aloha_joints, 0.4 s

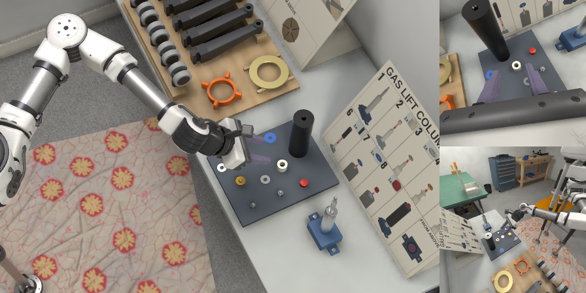R joints -39 95 96 118 133 62 -73, 797 -206 130, 69 -26 -68, -36 -93 0, 45. Torso joints 598. Base. Camera 285 -809 1682, 25 38 -89, 82 -57 -1
[-0.675, 1.654, 1.667, 2.064, 2.330, 1.084, -1.266, 0.41, 0.598, 0.000, 0.000, 0.000]

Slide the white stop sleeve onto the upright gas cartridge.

[-0.587, 1.546, 1.760, 1.887, 2.458, 0.988, -1.244, 0.41, 0.599, 0.000, 0.000, 0.000]
